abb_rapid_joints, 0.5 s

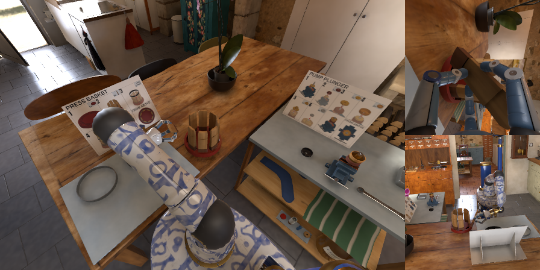R joints -9 58 -8 98 101 -68 12, 547 -216 919, 7 -95 -30, -59 -28 76, 36, tips 0 -18 141, 28 8 145, -30 8 145. Torso joints 565. Base. Camera -4 97 1586, 46 -46 -76, -70 -71 0
MoveAbsJ [-9.0,58.1,-8.2,98.3,100.6,-68.2,11.8], vmax, fine, tool0;
g_MoveTo 36.3;
Set_thumb [0.0,-17.9,141.3];
Set_index [28.4,8.0,144.8];
Set_middle [-29.8,8.4,144.9];
Set_torso [565.1];
Set_base [0.0,0.0,0.0];

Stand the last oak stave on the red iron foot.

MoveAbsJ [10.7,61.8,3.4,68.4,130.1,-80.9,-31.4], vmax, fine, tool0;
g_MoveTo 21.4;
Set_thumb [0.0,-17.2,140.7];
Set_index [8.1,5.1,137.6];
Set_middle [-8.5,5.1,137.6];
